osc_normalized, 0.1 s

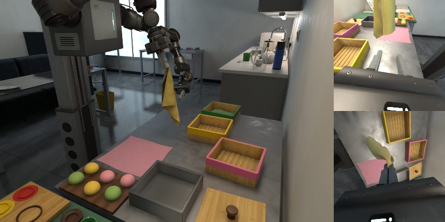R 442 -41 371, 34 -6 -94, 93 -15 34, 2. L 451 157 149, -10 -93 -35, -96 18 -20, 40. Base. Camera 711 -993 548, -25 89 -38, 96 26 -1

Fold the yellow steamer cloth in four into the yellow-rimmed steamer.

[-0.004, 0.008, -0.001, -0.022, 0.006, 0.051, 1.00, 0.003, -0.003, -0.006, 0.000, 0.000, 0.000, 0.27, 0.000, 0.000, 0.000]
